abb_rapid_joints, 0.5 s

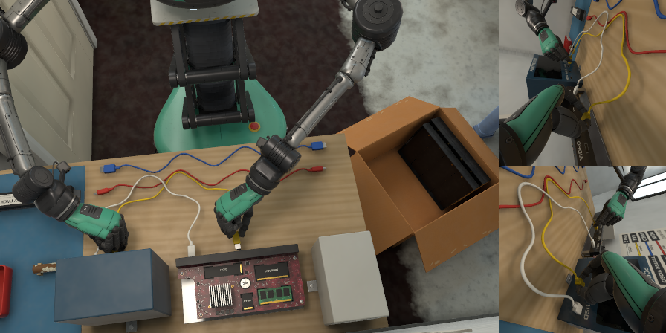R joints 76 55 -75 75 117 -44 -98, 656 -255 56, 58 2 -81, 4 100 5, 2, tips 12 35 124, 16 59 125, 6 45 62, -10 43 56, -22 42 50. L joints 96 30 -104 80 93 -23 -52, 653 11 58, 59 -2 -81, -4 100 -5, 3, tips 15 -34 124, 17 -58 125, 7 -45 63, -10 -43 56, -22 -42 51. Torso joints 226. Base. Camera 883 12 1004, -37 5 -93, 13 99 0
T_ROB_R: MoveAbsJ [76.3,54.6,-74.7,74.8,116.6,-43.5,-98.4], vmax, fine, tool0;
T_ROB_R: g_MoveTo 2.4;
T_ROB_R: Set_thumb [12.5,35.0,124.0];
T_ROB_R: Set_index [15.7,59.4,125.0];
T_ROB_R: Set_middle [6.4,45.3,62.5];
T_ROB_R: Set_ring [-10.0,43.4,55.7];
T_ROB_R: Set_little [-22.0,41.6,50.4];
T_ROB_L: MoveAbsJ [96.1,30.0,-104.1,79.7,93.4,-22.5,-51.6], vmax, fine, tool0;
T_ROB_L: g_MoveTo 3.0;
T_ROB_L: Set_thumb [15.1,-33.5,124.2];
T_ROB_L: Set_index [16.6,-58.1,125.3];
T_ROB_L: Set_middle [6.9,-44.8,62.6];
T_ROB_L: Set_ring [-10.1,-43.3,55.8];
T_ROB_L: Set_little [-21.8,-41.6,51.0];
Set_torso [226.5];
Set_base [0.0,0.0,0.0];

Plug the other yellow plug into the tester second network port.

T_ROB_R: MoveAbsJ [76.3,54.8,-74.7,74.8,116.5,-43.5,-98.4], vmax, fine, tool0;
T_ROB_R: g_MoveTo 0.0;
T_ROB_R: Set_thumb [14.7,48.9,119.2];
T_ROB_R: Set_index [17.7,45.4,120.0];
T_ROB_R: Set_middle [6.3,45.2,63.2];
T_ROB_R: Set_ring [-10.1,43.5,55.6];
T_ROB_R: Set_little [-21.7,41.6,50.2];
T_ROB_L: MoveAbsJ [96.2,30.1,-104.2,79.8,93.3,-22.5,-51.5], vmax, fine, tool0;
T_ROB_L: g_MoveTo 0.0;
T_ROB_L: Set_thumb [17.0,-47.6,119.5];
T_ROB_L: Set_index [18.4,-44.7,120.2];
T_ROB_L: Set_ring [-10.2,-43.6,55.6];
T_ROB_L: Set_little [-21.4,-41.6,51.0];
